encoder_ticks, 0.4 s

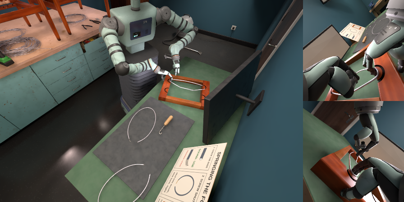R joints 65 25 -101 111 10 -77 118, 364 76 41, 28 22 -94, 74 58 35, 48, tips 13 8 104, 17 67 106, 4 70 105. L joints 37 61 -67 134 19 -70 93, 392 137 89, 24 -10 -97, -89 37 -26, 0, tips 18 -37 67, 15 -40 105, 5 -37 62. Torso joints 262. Base. Camera 1043 -569 834, -53 38 -76, 57 82 1
2791,2330,901,3312,2167,1170,3391,48,13,8,104,17,67,106,4,70,105,2466,2739,1284,3568,2262,1247,3104,0,18,-37,67,15,-40,105,5,-37,62,262,0,0,2048

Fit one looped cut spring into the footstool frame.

2784,2340,893,3323,2139,1174,3395,47,13,11,104,17,69,106,3,71,105,2465,2739,1284,3569,2262,1246,3105,0,18,-37,67,14,-41,105,5,-37,62,262,0,0,2048
